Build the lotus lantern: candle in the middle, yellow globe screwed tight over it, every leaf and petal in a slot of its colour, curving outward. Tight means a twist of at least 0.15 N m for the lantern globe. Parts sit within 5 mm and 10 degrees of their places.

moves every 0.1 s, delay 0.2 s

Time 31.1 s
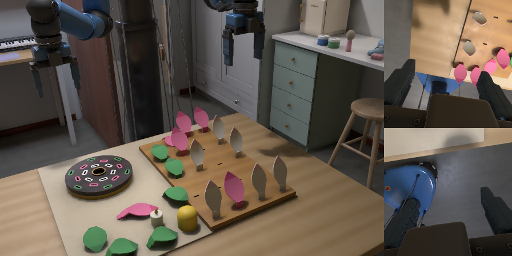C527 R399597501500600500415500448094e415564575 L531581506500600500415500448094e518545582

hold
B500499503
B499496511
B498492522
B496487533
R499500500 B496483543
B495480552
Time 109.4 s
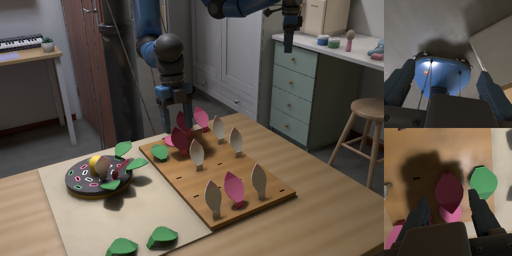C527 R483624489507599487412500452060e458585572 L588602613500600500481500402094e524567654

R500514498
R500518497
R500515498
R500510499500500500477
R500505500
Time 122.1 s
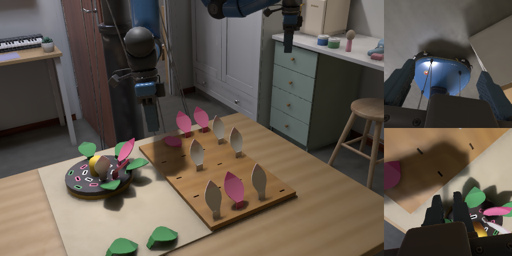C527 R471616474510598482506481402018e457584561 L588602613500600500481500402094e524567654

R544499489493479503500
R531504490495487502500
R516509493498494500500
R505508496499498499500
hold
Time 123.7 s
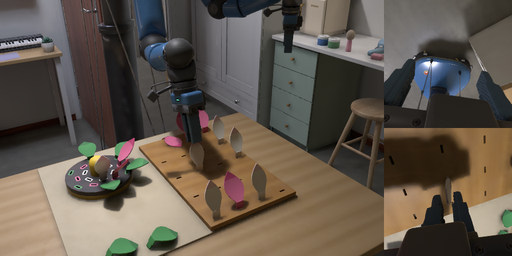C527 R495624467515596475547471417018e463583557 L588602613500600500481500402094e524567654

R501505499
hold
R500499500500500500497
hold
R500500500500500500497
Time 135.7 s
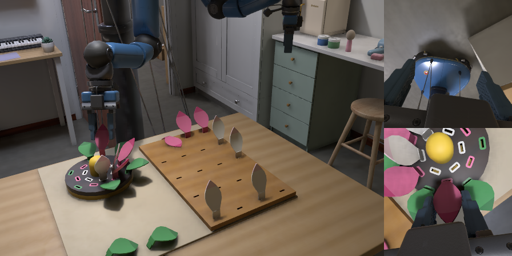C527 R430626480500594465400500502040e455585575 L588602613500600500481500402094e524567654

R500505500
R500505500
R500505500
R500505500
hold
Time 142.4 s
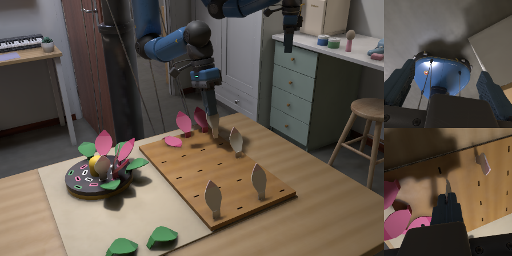C527 R506617498515596475541471414003e457585578 L589602613500600500481500402094e524567654

R448479480503520501500
R446479483501522501500
R445480485500523501500
R444483485499524502500
R443488484499524502500
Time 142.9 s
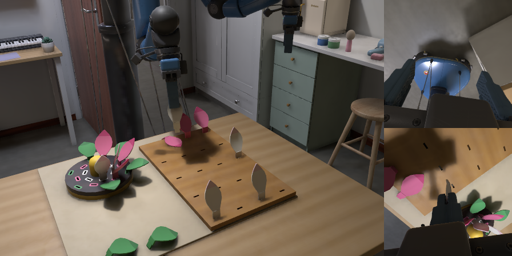C527 R478605486506597475507474404003e458585571 L588602613500600500481500402094e524567654

R442495482500523502500
R444502480501522502500
R448514479502521502500
R455526481503518501500
R470534487502514501500
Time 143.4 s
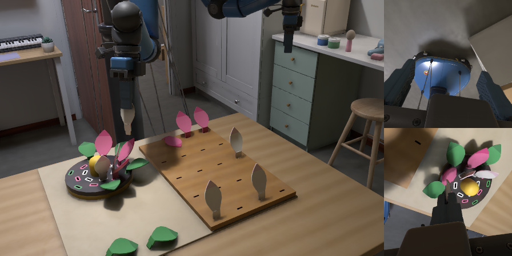C527 R448602475493597475467474409003e456584561 L588602613500600500481500402094e524567654

R484536493501510501500
R494529498500506500500
R499519500
R500510500
hold
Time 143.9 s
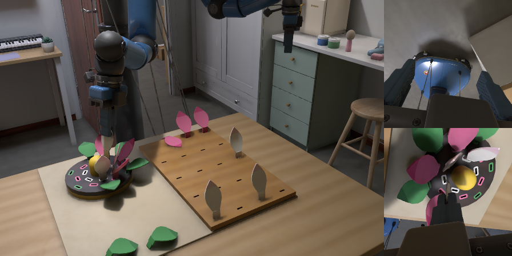C527 R437618470488597480450477417003e454583558 L588602613500600500481500402094e524567654

hold
hold
R501501501
R501503502499500501500
R501504501
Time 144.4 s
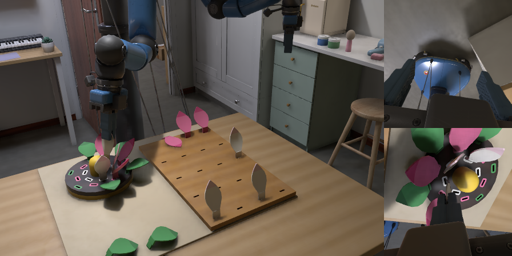C527 R437620470488597480450477417003e454583558 L588602613500600500481500402094e524567654

R501504501
R500505500
R500506500
R500506500
R500505500
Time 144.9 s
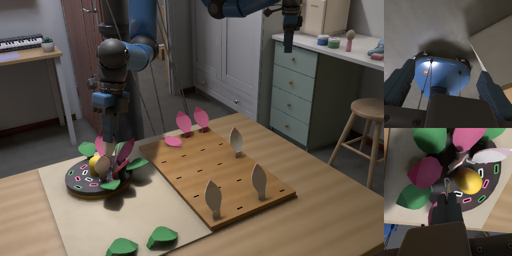C527 R437623471487597479450476417003e454584560 L588602613500600500481500402094e524567654

R500504500
hold
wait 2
R500499500500500500513
hold
hold
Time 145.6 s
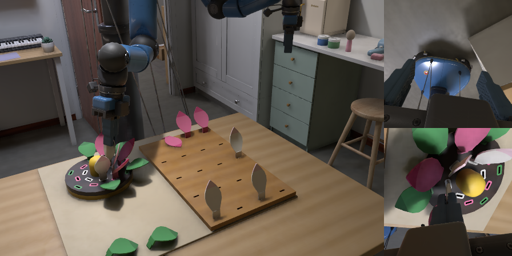C527 R437625471487597479450476417003e454584561 L588602613500600500481500402094e524567654

hold
hold
hold
R500497501
R501490502
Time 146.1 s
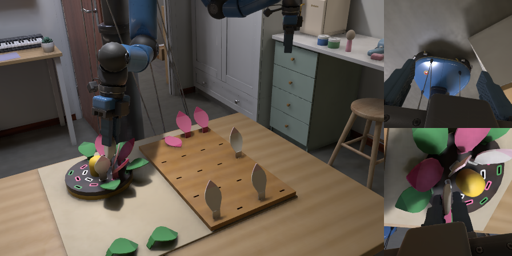C527 R437625471487597479450476417016e454584560 L588602613500600500481500402094e524567654

R508483504500498500503
R518479506500496500500
R533480507501492499500
R548485507501486499500
R557489507501481499500
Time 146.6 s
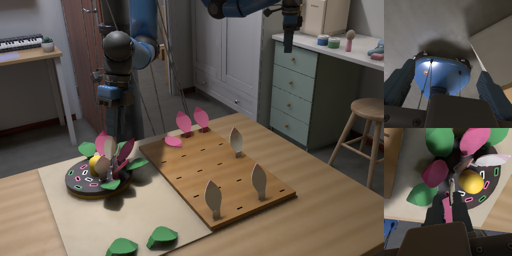C527 R443617473488597479454476415018e455584561 L588602613500600500481500402094e524567654

R560491509501478499500
R560491510500475499500
R559491512499474499500
R559491512499474498500
R560491511499474498500
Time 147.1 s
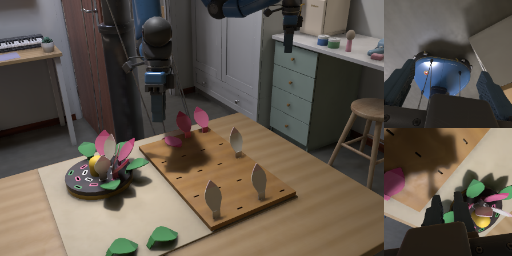C527 R474611478498597477490477403019e459584564 L589602613500600500481500402094e524567654

R560491508498475499500
R560491505497476499500
R557492502497480499500
R550494500498485499500
R538495499498489499500
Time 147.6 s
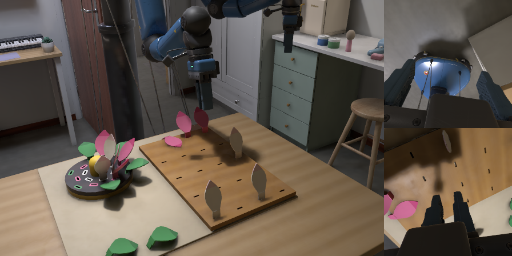C527 R506606484510596475534473410019e464584563 L588602613500600500481500402094e524567654

R525497499499494500500
R514499500500497500500
R506500500
hold
hold
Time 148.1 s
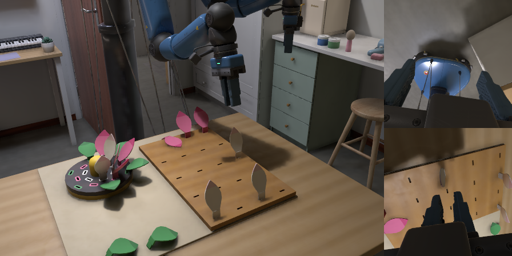C527 R522605485514596475547471416019e471582558 L589602613500600500481500402094e524567654

L500500500
R499505500e499506501 L500505500e500505500
R500512500e499513501 L500513500e500513500
R500517500e500519500 L500518500e500519500
R500516499e500518500 L500516500e500518500
R500510499e500511500 L500509500e500511500
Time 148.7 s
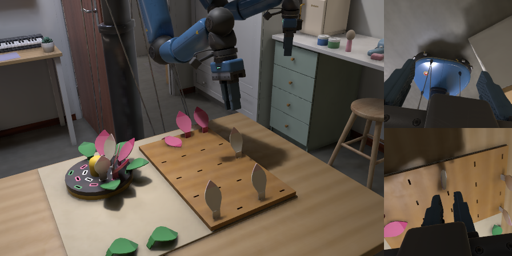C527 R522608485514596475547471416019e471585558 L588606613500600500481500402094e524569654

R500503500
hold
hold
hold
hold
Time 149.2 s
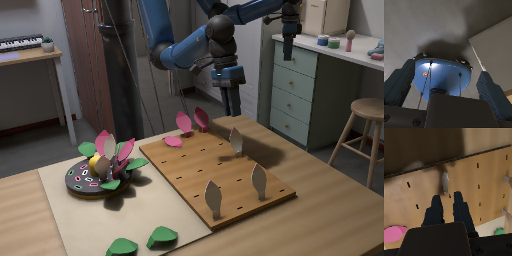C527 R522612484514596475547471416019e471589558 L589610613500600500481500402094e524574654

R500505501
R499510502500500499500
R499511501
R500510499
R501506499
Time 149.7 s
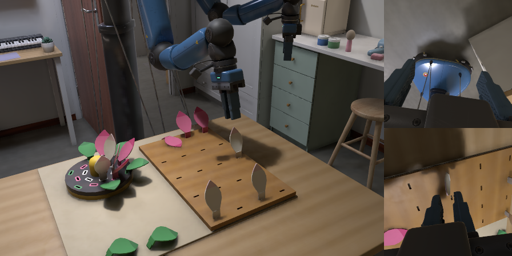C527 R522615485515596475546471416019e470590559 L589610613500600500481500402094e524574654

R500502500
hold
hold
R500502499
R501506498
R501511497
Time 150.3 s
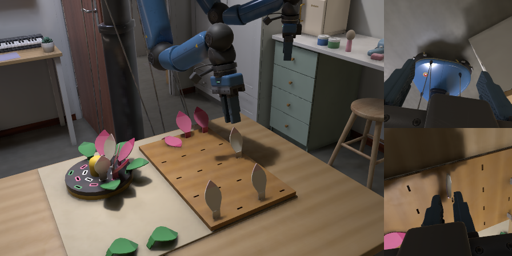C527 R522617484515596475546471416019e470590560 L589610613500600500481500402094e524574654

R502515496499499500500
R502517495
R502516496500500500500
R502512497
R501508498500500500495
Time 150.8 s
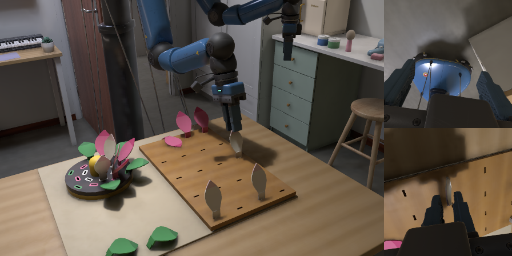C527 R523624483515596474547470417019e469590560 L588610613500600500481500402094e524574654

hold
hold
hold
R500500500
R500500500500500500496
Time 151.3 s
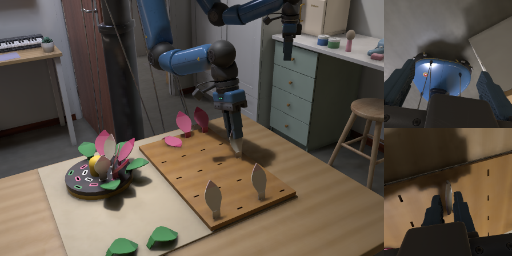C527 R524628481515596475547471417017e470590560 L588610613500600500481500402094e524574654

hold
R500499500500500500497
hold
R500500500500500500497
hold
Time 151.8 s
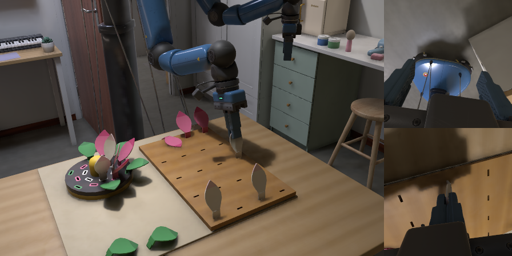C527 R524628481515596475547471417004e470590560 L588610613500600500481500402094e524574654

hold
R500498500500500500505
R500489500
R498478500
R490472499
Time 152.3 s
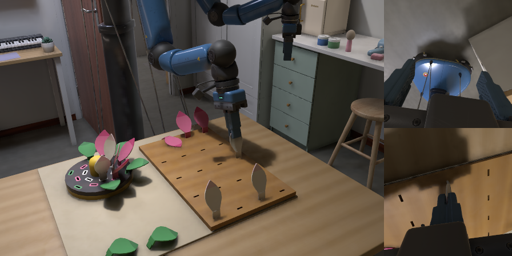C527 R524627482515596475547471417003e470590560 L588610613500600500481500402094e524574654

R478470499
R461474499
R447480498501500501500
R440484498500500501500
R438486499
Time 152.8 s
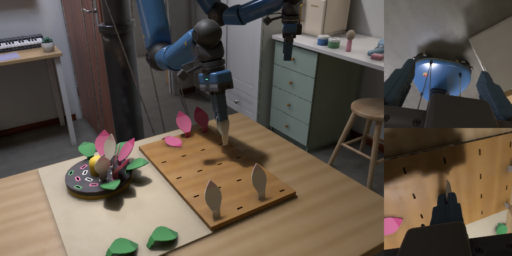C527 R511613481515596475547471417003e468590559 L589610613500600500481500402094e524574654

R438487500496501500500
R439485499494501501500
R439484500493500502500
R439484499493500503500
R438486498495501504500
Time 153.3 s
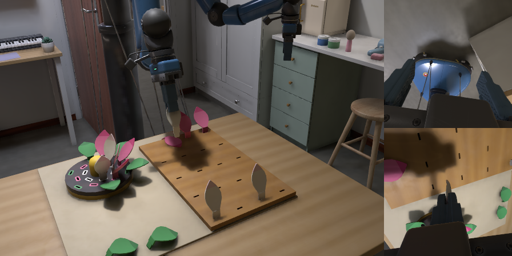C527 R477604479515594469547466419003e459592564 L588610613500600500481500402094e524574654

R437488496497501504500
R437495492499501504500
R438504489502501504500
R442517486505501503500
R450528486507501501500
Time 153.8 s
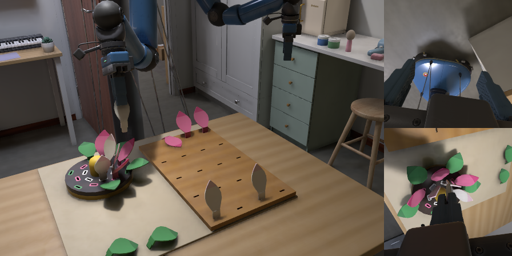C527 R444599476509592463548463420003e453592562 L588610613500600500481500402094e524574654

R466536491509500498500
R481539495510500497500
R491532498507500498500
R498521500504500499500
R500510501
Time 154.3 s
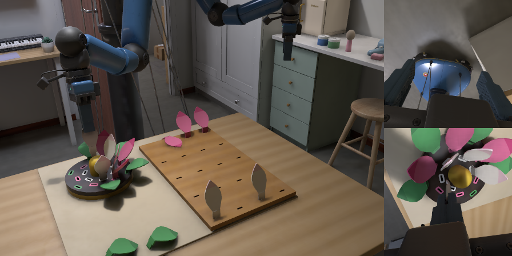C527 R424616470511597477547475416003e446589553 L588610613500600500481500402094e524574654

R500503501
hold
hold
R500500499
R500502499
R500504500500501499500
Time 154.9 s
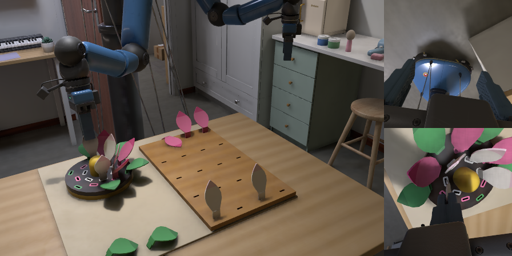C527 R424620471511597479547477415003e446589553 L588610613500600500481500402094e524574654

R499505501
R499505501
R500505500
R500505500
R500505500
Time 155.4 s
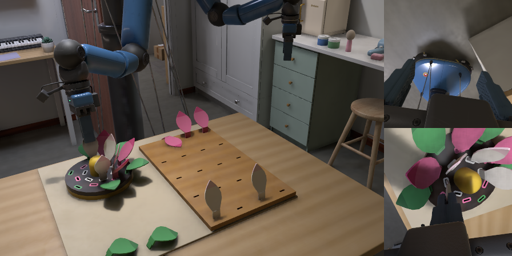C527 R424622471512597479546476415003e446589553 L588610613500600500481500402094e524574654

R500505500
hold
hold
R500499500499500500513
hold
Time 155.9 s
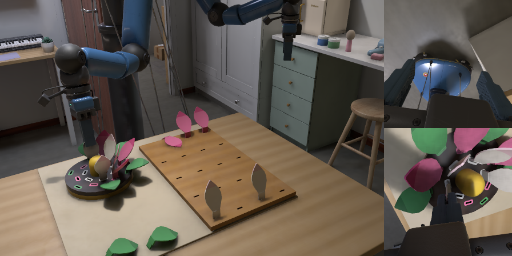C527 R424625471512597479546476415003e446589554 L588610613500600500481500402094e524574654

hold
R500500500
hold
R499495501
R498487502500500500540
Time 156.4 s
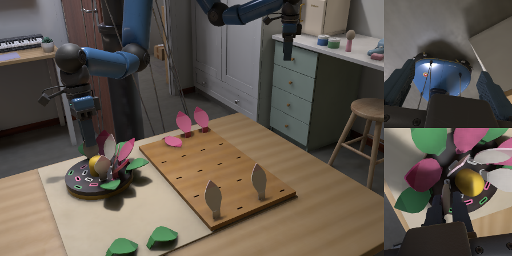C527 R424625471512597479546476415016e446589554 L588610613500600500481500402094e524574654

R497474504498500501540
R497461504494500503532
R504452497491500504500
R515449487490500504500
R528461476494499504500
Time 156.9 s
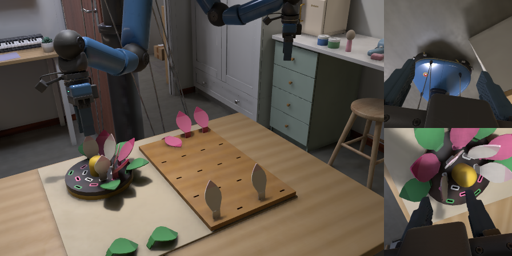C527 R423614472510596474547473416059e446589554 L588610613500600500481500402094e524574654

R540480467499499504500
R547497463503500505500
R549507463506500507500
R549513466508499508500
R548516469509499509500
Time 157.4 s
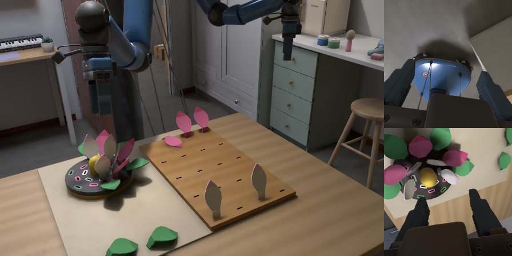C527 R440598459502594467550471418062e450586544 L588610613500600500481500402094e524574654

R546519470508499510500
R544522470505498510500
R543525470503498509500
R541528471502498508500
R534530476501499506500
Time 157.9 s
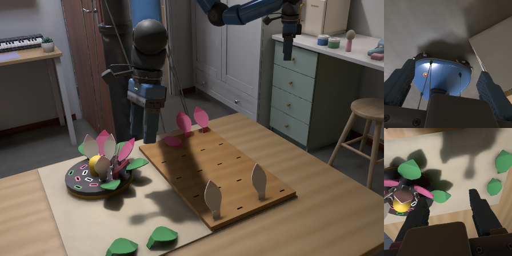C527 R467607442484597481555492417062e464577527 L588610613500600500481500402094e524574654

R527530482500500504500
R517526488
R507520494
R501512498
hold
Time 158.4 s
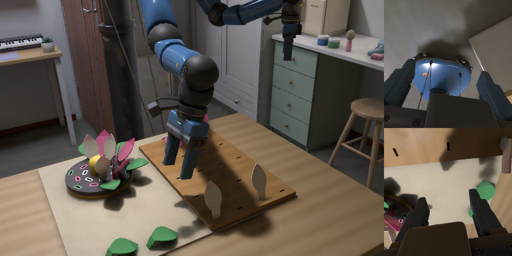C527 R485623430474595483556501417062e476566517 L589610613500600500481500402094e524574654

hold
hold
hold
B499498500
B496491500
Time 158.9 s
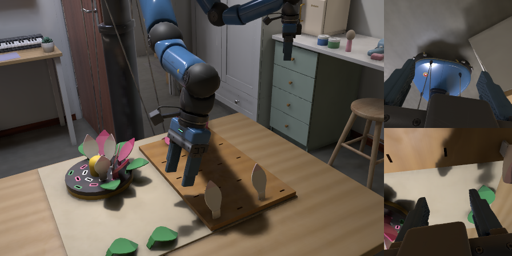C527 R485626430475595482556500417062e476566516 L588610613500600500481500402094e524574654

B492483500
B489475500
B487469500
B485464500
B483462500
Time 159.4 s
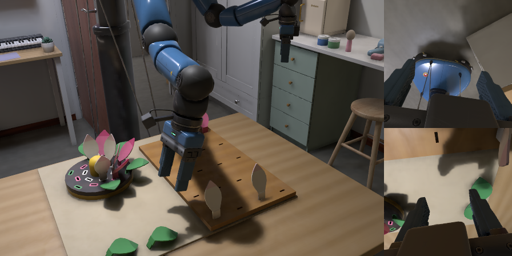C527 R480625423475595482556499417062e472566511 L584610606500600500481500402094e520574649

B483462501
B484464501
B485467500
B487471500
R501499501 B490477500
